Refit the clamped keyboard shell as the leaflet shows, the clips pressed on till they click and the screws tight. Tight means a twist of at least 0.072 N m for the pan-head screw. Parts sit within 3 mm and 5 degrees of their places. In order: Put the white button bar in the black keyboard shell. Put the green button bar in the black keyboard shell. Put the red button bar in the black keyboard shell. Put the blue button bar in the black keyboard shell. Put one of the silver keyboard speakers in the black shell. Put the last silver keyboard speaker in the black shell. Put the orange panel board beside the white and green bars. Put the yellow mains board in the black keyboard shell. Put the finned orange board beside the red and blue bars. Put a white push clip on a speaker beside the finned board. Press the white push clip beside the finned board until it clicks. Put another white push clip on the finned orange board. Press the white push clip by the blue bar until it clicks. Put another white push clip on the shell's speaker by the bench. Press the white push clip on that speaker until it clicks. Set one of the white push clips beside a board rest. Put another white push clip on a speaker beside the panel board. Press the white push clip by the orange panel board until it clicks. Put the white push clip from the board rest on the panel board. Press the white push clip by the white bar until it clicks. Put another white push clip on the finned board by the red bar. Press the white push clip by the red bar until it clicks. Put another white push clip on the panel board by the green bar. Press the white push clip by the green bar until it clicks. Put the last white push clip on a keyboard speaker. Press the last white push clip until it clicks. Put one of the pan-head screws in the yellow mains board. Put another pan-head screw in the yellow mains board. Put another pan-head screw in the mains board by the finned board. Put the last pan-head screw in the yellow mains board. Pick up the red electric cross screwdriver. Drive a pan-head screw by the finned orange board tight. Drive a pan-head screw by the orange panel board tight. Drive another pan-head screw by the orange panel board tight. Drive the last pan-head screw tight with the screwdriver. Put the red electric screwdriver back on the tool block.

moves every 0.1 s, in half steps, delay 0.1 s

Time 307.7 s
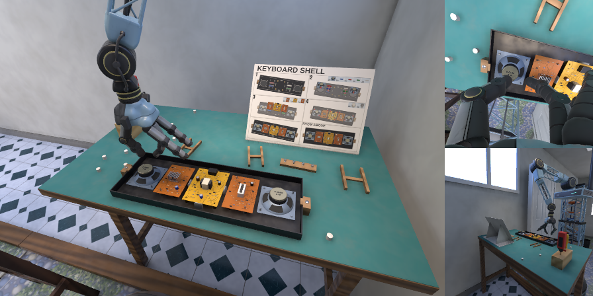C537 R429602390501600501600499495025t500474675i530625657m500523678r470624657e471425396

R404500547500468500500t500506499i500497502m500492498r500498502e391494563
R405504546502468501500t500501500i500500499m500498500r500500499e385496558
R405506549500468500500t500499501i500501499m500502501e376496553
R405510546500470500500r500502498e374498546
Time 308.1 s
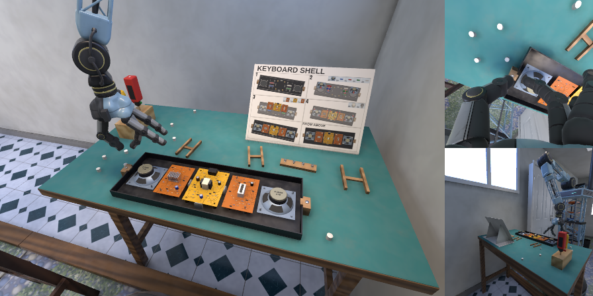C537 R408603400500600500598500519020t500477675i530623657m500520677r470621660e445424408

R409514547500470500500r500503497e384504536
R413522542500470500500t500499500m500501500r500503497e392514530
R414528541500472500500r500505496
R421540539500478500500r500503497
